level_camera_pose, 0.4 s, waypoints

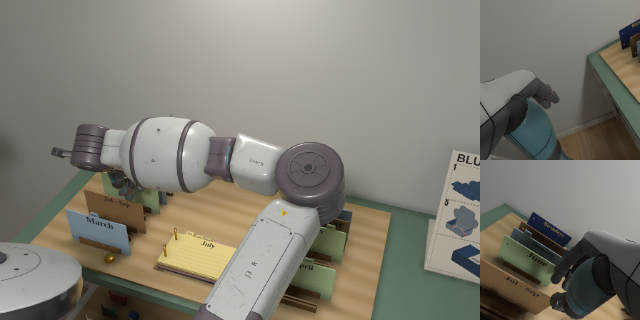R -259 821 962, 3 100 6, 35 -6 93, 14, tips 21 41 153, 34 75 155, 9 75 154. L -711 742 991, 0 100 0, -21 0 -98, 119, tips 21 13 152, 30 -130 154, 6 -130 154. Base. Camera 985, 0 61 80, 100 -1 0
R435705490503600506535494593014t500500500i500500500m500500500 L322686498500600500479500402119t500500500i500500500m500500500 B500500500

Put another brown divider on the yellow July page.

R433708491503600506535493593014m500501500 L323685498
